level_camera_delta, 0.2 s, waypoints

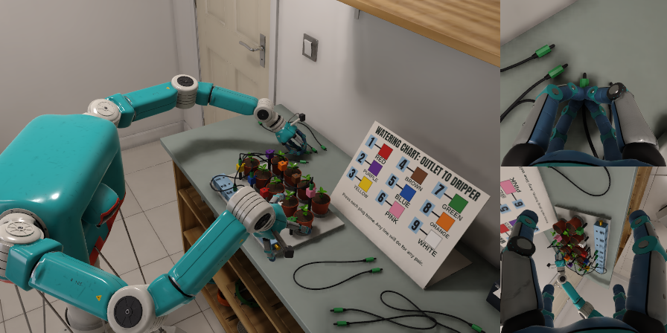R 60 754 797, 29 76 58, -94 12 31, 126, tips 0 -73 123, 72 0 123, 0 72 123, -72 0 123. L 194 970 1437, 69 72 -12, 39 -50 -77, 3, tips 0 7 119, 5 0 118, 0 -9 121, -10 0 121. Base. Camera 1003, 0 59 81, 100 0 0

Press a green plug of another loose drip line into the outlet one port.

R500500500t500500500i500500500m500500500r500500500 L501493500500500500497t500490494i486500491m500520488r521500486 B500500500
